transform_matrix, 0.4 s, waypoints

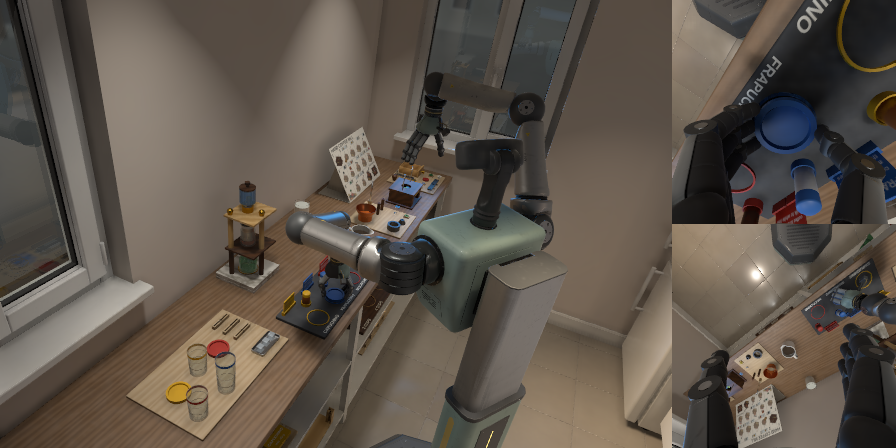R 525 -195 562, 0 0 -100, 0 100 0, 126, tips 0 -75 145, 23 74 147, 0 74 147, -23 74 147. L 535 109 38, -1 -2 -100, 35 94 -3, 66, tips 0 44 145, 23 -35 146, 0 -40 147, -23 -34 146. Base. Camera -645 906 1198, 72 -47 -52, -50 -86 9
right matrix: -1.000 0.000 -0.003 0.525 0.000 1.000 -0.001 -0.195 0.003 -0.001 -1.000 0.562; gripper: 0.126; thumb: 0.000 -0.075 0.145; index: 0.023 0.074 0.147; middle: 0.000 0.074 0.147; ring: -0.023 0.074 0.147
left matrix: -0.937 0.350 -0.013 0.535 0.350 0.936 -0.022 0.109 0.005 -0.026 -1.000 0.038; gripper: 0.066; thumb: 0.000 0.044 0.145; index: 0.023 -0.035 0.146; middle: 0.000 -0.040 0.147; ring: -0.023 -0.034 0.146
base: 0.000 0.000 0.000

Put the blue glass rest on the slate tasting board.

left matrix: -0.937 0.350 -0.014 0.535 0.351 0.936 -0.022 0.109 0.005 -0.026 -1.000 0.034; gripper: 0.051; thumb: 0.000 0.035 0.144; index: 0.023 -0.032 0.146; middle: 0.000 -0.030 0.146; ring: -0.023 -0.031 0.146
